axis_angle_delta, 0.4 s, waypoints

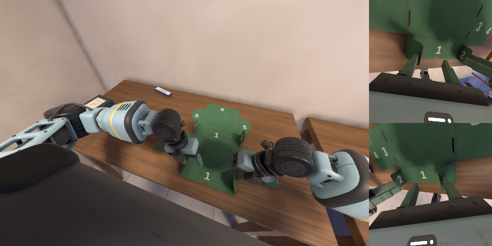R 387 -76 86, 0 43 -90, 0 -90 -43, 60. L 377 70 86, 0 -40 -92, 1 -92 40, 60. Base. Head 20 48. Camera 172 27 543, 63 23 -74, 34 -94 0

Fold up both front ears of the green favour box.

right position: 0.1 2.2 -4.7; rotation: 1.00 -0.02 0.00 5.5; gripper: 6.0
left position: 0.1 -2.3 -5.0; rotation: -1.00 0.00 -0.01 6.3; gripper: 6.0
base: 0.0 0.0 0.0
